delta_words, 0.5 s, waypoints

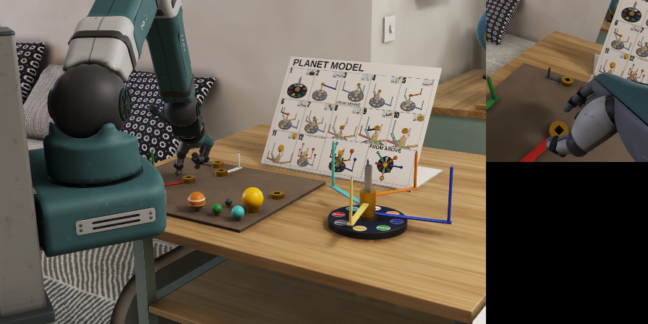R -144 506 1669, -34 89 30, 67 1 74, 30, tips 15 16 124, 15 78 126, 7 43 74. Base. Camera 1372, -1 29 96, 100 3 0

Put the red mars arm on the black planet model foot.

R right 1 down 22 away 1 tipaway 0 close 4t500502501i500497500m500500501 B500500500
